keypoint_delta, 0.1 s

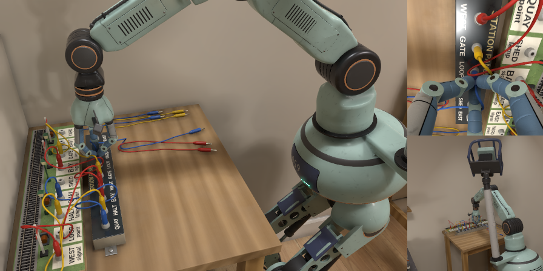R -255 534 742, -5 100 1, -99 -6 14, 4, tips 0 -10 145, 9 5 146, -8 4 146. Base. Camera 612, 0 55 83, 100 0 0

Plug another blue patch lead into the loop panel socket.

R500487500513500498489499502t500493501i504502501m494504501 B500500500
